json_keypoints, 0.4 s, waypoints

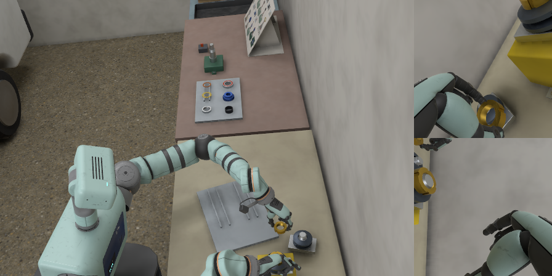R 651 -86 237, 57 -14 -81, 59 75 29, 51, tips 12 -4 105, 13 83 105, 6 37 62. L 613 178 115, -1 0 -100, -98 21 1, 23, tips 13 -14 105, 13 -63 105, 5 -38 53. Base. Camera 701 -788 1383, -21 72 -66, 98 18 -12
{"right": {"points": [582.6, -69.5, 333.7, 630.1, -112.6, 226.2, 672.3, -59.5, 247.0], "thumb": [12.3, -3.8, 104.6], "index": [13.0, 82.7, 105.4], "middle": [5.5, 36.6, 62.1]}, "left": {"points": [614.6, 178.7, 235.3, 592.2, 182.7, 115.5, 634.5, 173.6, 115.1], "thumb": [12.6, -14.3, 104.5], "index": [12.9, -62.9, 104.8], "middle": [5.3, -37.7, 53.2]}, "base": [0.0, 0.0, 0.000]}

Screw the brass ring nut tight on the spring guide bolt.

{"right": {"points": [524.1, -34.4, 321.2, 591.7, -82.5, 227.5, 618.7, -18.1, 240.8], "thumb": [12.4, -3.7, 104.6], "index": [13.1, 82.8, 105.4], "middle": [5.5, 36.8, 61.7]}, "left": {"points": [668.0, 193.8, 222.2, 653.7, 192.5, 102.3, 681.5, 194.8, 102.2], "thumb": [13.4, -25.1, 102.7], "index": [14.0, -52.3, 103.0], "middle": [5.3, -37.2, 53.4]}, "base": [0.1, -0.2, 0.000]}
